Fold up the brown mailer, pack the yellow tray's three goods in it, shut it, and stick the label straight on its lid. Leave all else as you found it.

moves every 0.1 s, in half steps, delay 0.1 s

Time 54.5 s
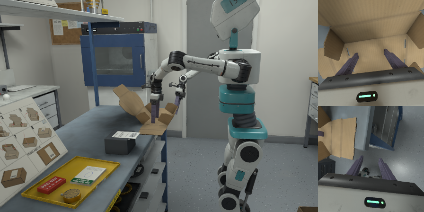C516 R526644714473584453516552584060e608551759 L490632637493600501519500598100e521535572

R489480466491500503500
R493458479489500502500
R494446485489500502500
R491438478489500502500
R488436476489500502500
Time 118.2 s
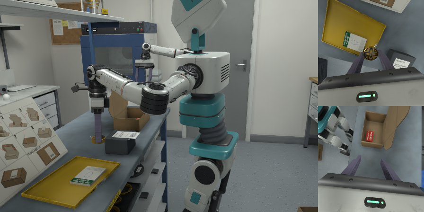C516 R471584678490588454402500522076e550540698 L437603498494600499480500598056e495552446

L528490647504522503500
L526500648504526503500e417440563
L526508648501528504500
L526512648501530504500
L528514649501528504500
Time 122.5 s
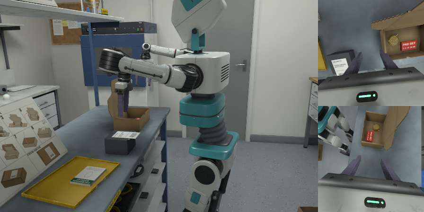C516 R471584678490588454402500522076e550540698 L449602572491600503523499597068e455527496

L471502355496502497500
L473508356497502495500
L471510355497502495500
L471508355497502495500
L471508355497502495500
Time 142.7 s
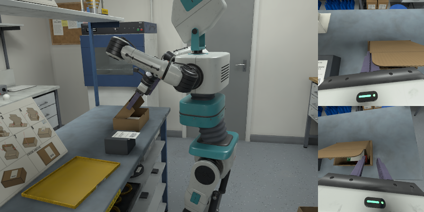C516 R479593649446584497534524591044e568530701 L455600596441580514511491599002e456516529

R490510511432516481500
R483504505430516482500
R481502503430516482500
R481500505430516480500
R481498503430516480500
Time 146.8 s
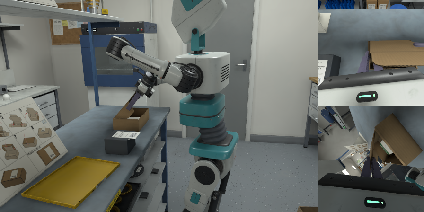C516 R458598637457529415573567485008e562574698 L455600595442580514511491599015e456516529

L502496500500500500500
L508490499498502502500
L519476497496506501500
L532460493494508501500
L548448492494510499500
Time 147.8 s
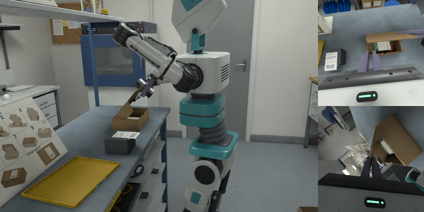C516 R458598637456528415572567485008e562574698 L476582594445582515520495598014e464503532

L538446565508508475500
L505456582511508471500
L466476584509506473500
L433498574507504481500
L419518562506504489500e474542500
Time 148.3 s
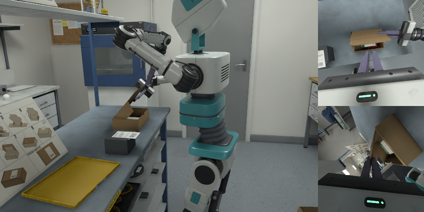C516 R458598637456528415572567485008e562574698 L481569613467591524524483596014e463505534

L426526553505502495500e483532505
L452526547502502498500
L486524546
L512526538502500500500
L526530527
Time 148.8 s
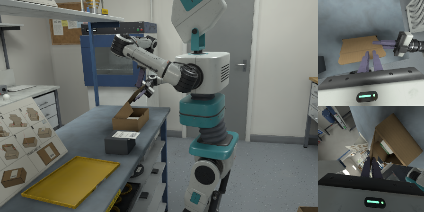C516 R458598637456528415572567485008e562574698 L469575627472592527525480595014e460513538

L528536515
L528546505
L523554498
L521560493
L515558496
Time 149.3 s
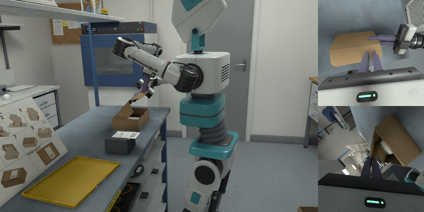C516 R458598636456528415572568486008e563574698 L475586629470591528525479595014e460517544

L507552497e495518507
R496502501 L488546500e494516501
R498502502498504498500 L473540502
R500506500497504504500 L470536499497500495500
R504510501500502510500 L477532492497500493500
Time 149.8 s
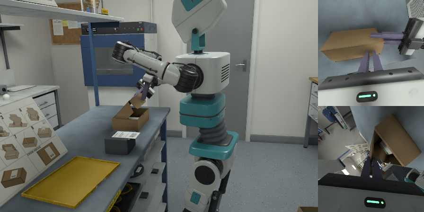C516 R458599636455528415571569485008e563574698 L473596630471592528525479595014e459521546

R510514500501500516500 L490534488497500491500
R515518496505498521500 L496530487499500494500
R517522495504496523500 L500528486499500494500
R517522495504496523500 L502528488499500494500
R515522494504498523500e520532487 L504528490499500496500
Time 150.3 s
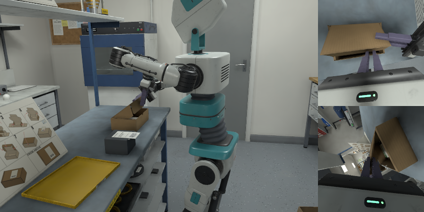C516 R460602636449521417555582487008e569579697 L473604627478594526524479595014e456526543

R515522496504498523500e521536483 L504528490498500498500
R513522496504498523500 L504526490498500498500
R511522496505498521500 L503524492
R511518498503498517500 L503520496500498498500
R509514497500496512500 L500514498
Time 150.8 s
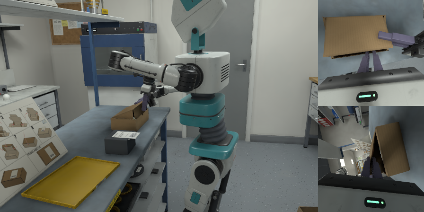C516 R462607636445514418536593492008e574586694 L475611625481595525524480595014e454530543

R507510497499496506500
R505506497500498502500 L496502499
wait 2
L494500499
L496496499
L500488498
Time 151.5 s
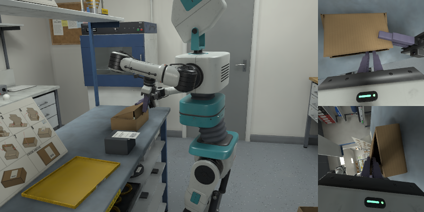C516 R463608636444513418531595493008e575588692 L476613624482595525523479595014e454532543

L503474492500500502500
L503458484500502502500
L498448473498504502500e501468472
L484448465496504501500e500466462
L466458470494504501500
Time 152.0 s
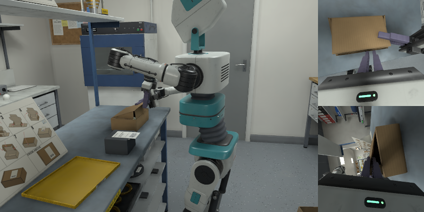C516 R463608636445513418531595493008e575589693 L476605621481595525525480595014e454527539

L454476486494504501500
L449494504494502501500
L451508512494500501500
L461516514
L478522509
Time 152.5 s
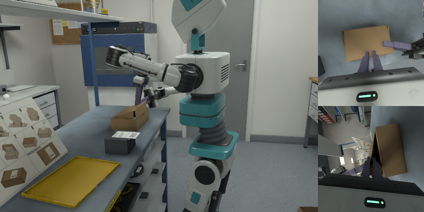C516 R463608635445513418531595493008e575589693 L465599618481596520528485595014e454525534

L493520503
L502514500
L504508501
L502504500
hold
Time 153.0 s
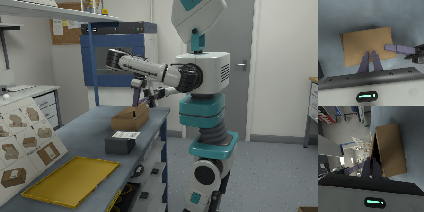C516 R463608635445513418531595493008e575589693 L462603619481596520527486595015e453528535

hold
R502502498498498498514
hold
hold
hold
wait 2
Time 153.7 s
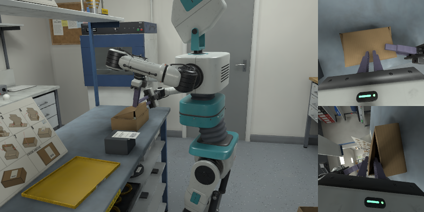C516 R463608635445513417532595493021e575589693 L462604619480596520527486595014e453528535

R502500502
R505500507
R513498520
R522496536e524498502
R531490548e531502499
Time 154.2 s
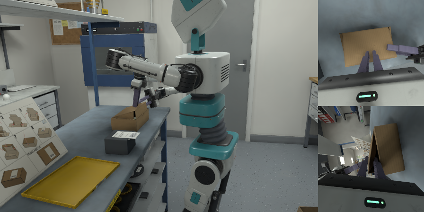C516 R465608638445513417532594493022e576588693 L462603620481596520527486595014e453528535

R535490557
R533492560502500500500
R523494555507500497500 L500504500
R512494551513500494500 L500510500
R498494548521498493500 L502518498
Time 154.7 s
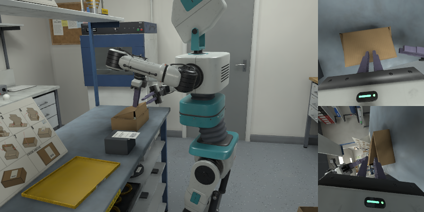C516 R473606652445515418533594495022e583585694 L463604620480596520527486595014e453528535

R490498547526498492500 L504522499
R486498546526500490500 L504526499
R488496547526500490500 L502528498e499506504
R488496547526500490500 L502526500
R488496549526500490500 L500522500
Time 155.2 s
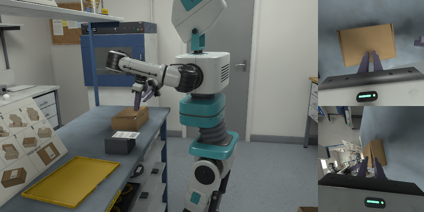C516 R471605665448537423540590516022e579577698 L464609619481596520527486595014e453530536

R486496546528500490500 L500522500
R486496546528500490500 L500520500
R488496549526500490500 L500518500
R490494551526500490500 L500518500
R488494549528500490500 L500514500
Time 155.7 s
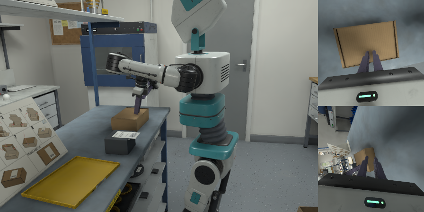C516 R468603679453561436549578539022e571571700 L464614619480596520527486595014e452533537

R488496549528500490500
R488496551526500490500 L500510500
R488494551526500490500 L500498500
R488494551526500490500 L500480500
R490492551526500490500 L495464493509496497500
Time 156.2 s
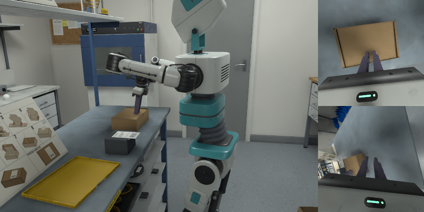C516 R465602693460579454555561557022e562564700 L464614619481596520527486595014e452533537

R490492551528500490500 L488456484523490496500
R490492551528500490500 L474458471542484493500e485502382
R488492549528500490500 L466462462557478489500
R490490549526500490500 L461466455565476486500
R490492547526500490500 L460466451569474487500
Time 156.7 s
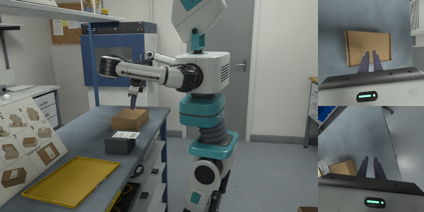C516 R462600707468591475559540570022e553557699 L458603612482585549513453587014e450533513

R491494541521500493500 L456464448571472487500
R493494529515500496500 L454462446571472487500
R497496518509500497500 L458464450562476490500
R499498506504500499500 L466470458550480492500
L471474465542484493500
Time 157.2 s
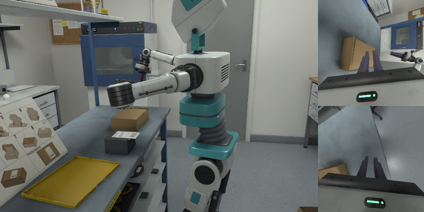C516 R460598715473596488561526575022e546553697 L447594599472545585488410543014e466553469

L475480469536486494500
L482486477525490496500
L488490486517494497500
L489492490514494498500
L491496492
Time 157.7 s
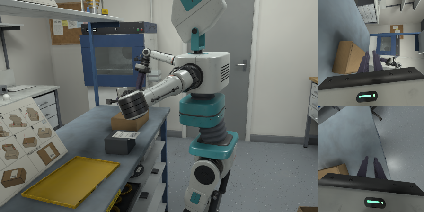C516 R460598715473596489561526575022e546552697 L442589592466523591481403518014e477559458

L497500495504498499500
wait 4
L500500500
hold
hold
R498500498 B499500502
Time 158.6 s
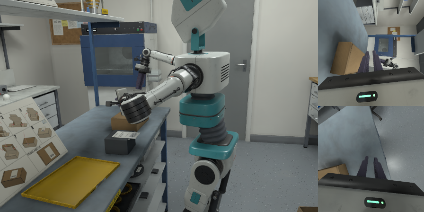C516 R460598715473596489561526575022e546553697 L441589591464521591480403514014e479562457

B492500511
B481500526
L503498496 B470499541
R501496496 B461498554
L503498496500498500500 B454497563
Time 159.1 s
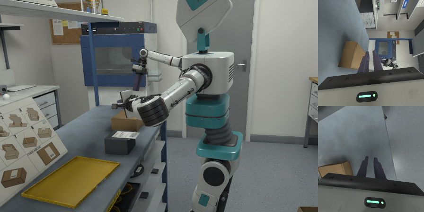C516 R455598700474596486554526580022e544553692 L448589576456521588479403513014e494562448

R500500498 B450497569
B449497570
L500500500 B452497567
B457497560
R497502504 B465498549
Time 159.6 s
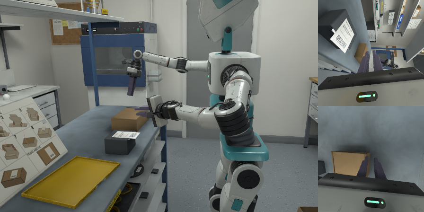C516 R450598663478596481534526590022e537553674 L472589541437521575477403507014e551562426

B475499536
R498502502 B486500520
R499504504 L495502503
hold
hold
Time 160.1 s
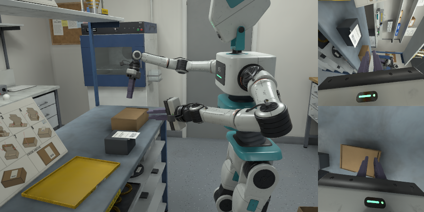C516 R451598646480596479523526594022e536553666 L487589526429521567476403504014e578563421

L500500500
hold
hold
hold
L498512500500500500516
L494528499500500502500
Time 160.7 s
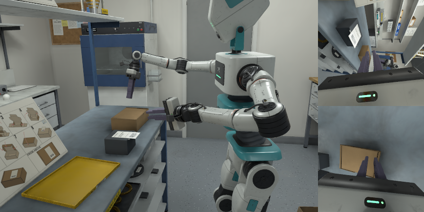C516 R451598646480596478523526594022e536553667 L486589527429521567476403505014e577563421

L489550502501502504500
L486568502
L482576501499502504500e514580525
L480572501499502504500e515580531
L475562502501502504500
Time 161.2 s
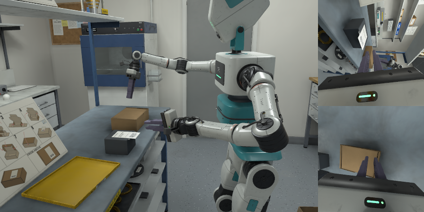C516 R451598646480596478523526594022e536553667 L483603527429519568479402505023e579577425

L471546505501500504500
L466530509
L466516509500500502500
L466504507
L471502505
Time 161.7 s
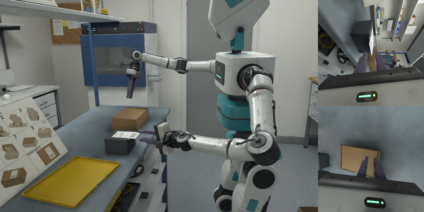C516 R451598646480596478523526594022e536553667 L475614529429516569482402504030e577590432

L477500504
L485500504500498502500
hold
L498500500500500500500
hold
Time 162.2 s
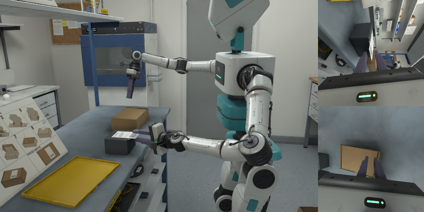C516 R451598646480596478523526594022e536553667 L470615530429515568483401504030e573591434

L500500500
hold
hold
L500500500500500500496
hold
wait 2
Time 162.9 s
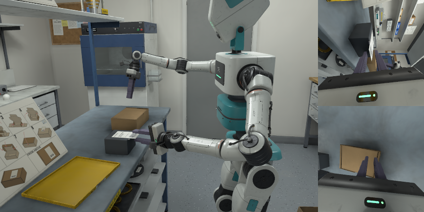C516 R451598646480596478523526594022e536553667 L470614530429515569483402504030e573590434

L500500500500500500496
hold
L500500500500500500496
hold
L500500500500500500496
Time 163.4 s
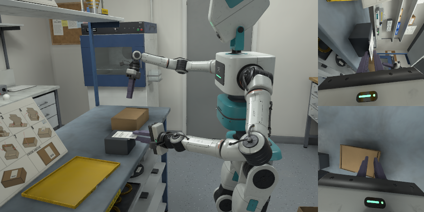C516 R451598646480596478523526594022e536553667 L470614530429515569483402504018e573590434

hold
L500500500500500500496
hold
L500500500500500500497
hold
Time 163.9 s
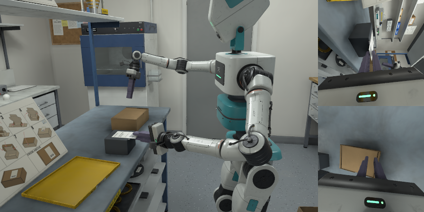C516 R451598646480596478523526594022e536553667 L470614530429515569483402504005e573590434

L500500500500500500497
hold
hold
hold
L500506500
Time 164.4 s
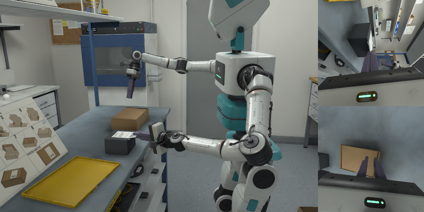C516 R451598646480596478523526594022e536553667 L470613530429514569484401504000e573591434

L502502500
L504494499
L506482499
L511468498499500496500
L513458496499500494500e495460479
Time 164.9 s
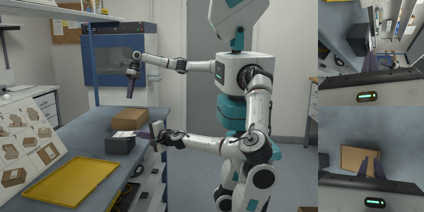C516 R451598646480596478523526594022e536553667 L470612530429515569483402504000e572589433

L512452498499500494500e495458479
L512444500499500494500
L508442513499500496500
L502448535498502498500
L498458560
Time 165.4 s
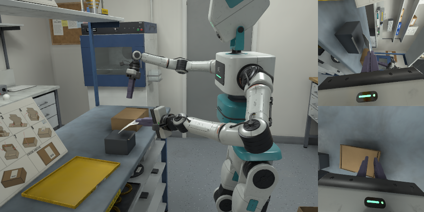C516 R451598646480596479523526594022e536553667 L473597531430520568478403505000e570577428

L494470584502504502500
L494480596e436546556
L492482600501502504500e436548566
L493484600501502506500e439544573
L493488600501502504500e444542578
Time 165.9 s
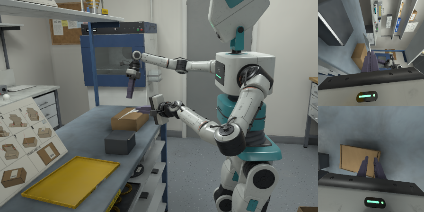C516 R451598646480596479523526594022e536553667 L472590552431518570480402505000e554584440

L492496600502502502500e449540585
L493506600e457540588
L494512598500500502500e467538592
L492516598e472534593
L492520598e478528594
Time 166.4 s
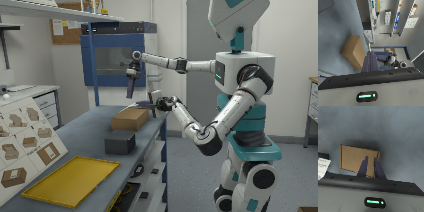C516 R451598646480596479523526594022e536553667 L469590583431516571482402505000e541595463

L494520598e484524595
L492520598e490520596
L492520598e494514596
L492520596500502500500e499508593
L493520592e503504590
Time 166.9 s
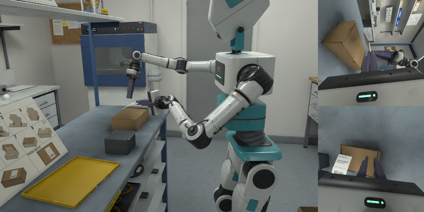C516 R451598646480596479523526594022e536553667 L467595610431516571483402505000e537601490

L495516576502500500500e506500576
L497512554
L497508530500500500500
hold
hold
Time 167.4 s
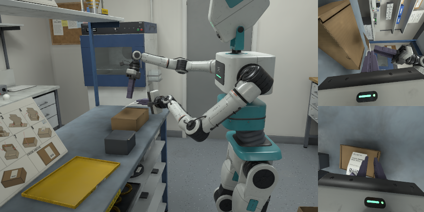C516 R451598646480596479523526594022e536553667 L466599625432515571483402505000e538601508

hold
hold
R500502500500500500492 L498508500
R500506498 L498516498498500498500
R497510491 L500524498499500496500
R493512481 L501530496499500496500
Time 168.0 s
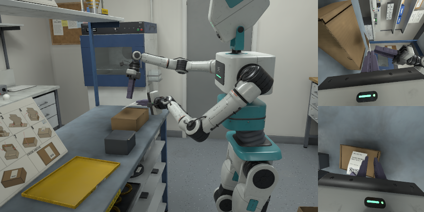C516 R451598646480596478523526594022e537553667 L466600625432515571483402505000e539601508

R491516466 L503530496501500496500
R489518458 L503526496
R487518455 L504524499
R487520455 L506522499
R488526460 L504520499e503504496
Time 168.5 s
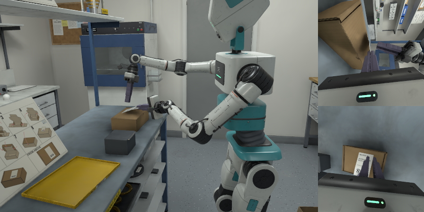C516 R448603637480596478523526594014e534555663 L466607624432517571480402505000e542604508

R491528466 L502516500e499502496
R494528477 L502512500e502502498
R498528489 L502506500e504502501
R501528496 Le502500500
R500528500
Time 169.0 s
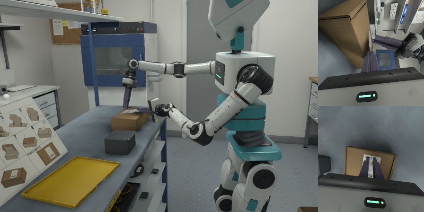C516 R446610629480596479523526594014e532558660 L467611624432517571480402505000e543606507

R500518502
hold
R504498499
R511490498
R523490494
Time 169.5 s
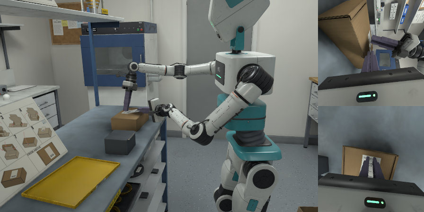C516 R446613629480596479523526594014e532560660 L467611624432518571480402505000e543606507

R532496493
R528508492
R517516495
R509516497
R506518499
